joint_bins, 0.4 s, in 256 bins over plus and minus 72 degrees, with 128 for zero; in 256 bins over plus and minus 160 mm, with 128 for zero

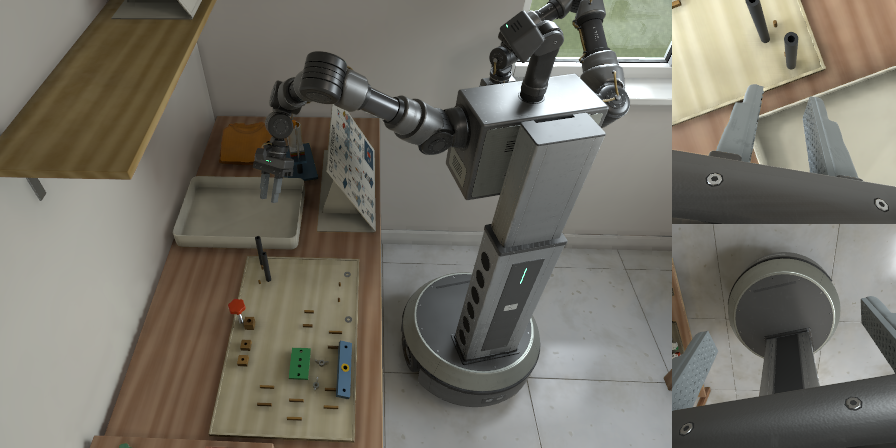R joints 123 11 -110 130 -59 17 -153, 377 -87 995, 0 0 -100, 0 -100 0, 110. L joints 11 130 -53 111 -71 9 42, 82 733 1026, -46 28 -84, 71 69 -16, 32. Torso joints 700. Base. Camera -1019 742 2063, 67 -12 -73, -20 -98 -2

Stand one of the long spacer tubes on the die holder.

128 128 128 128 128 128 128 255 136 123 99 126 136 107 140 75 128 128 128 128
